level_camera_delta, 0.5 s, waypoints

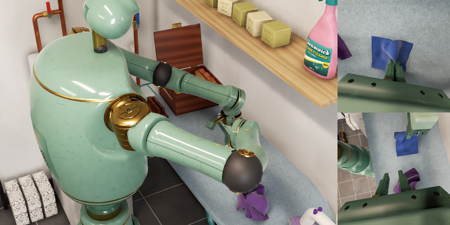R 183 1007 1140, -10 90 43, 89 -12 44, 26. L 201 1088 1317, 1 100 -1, -32 2 95, 3. Base. Camera 2016, -1 58 82, 100 1 0

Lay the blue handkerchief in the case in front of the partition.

R500500500 L490424517502495495502
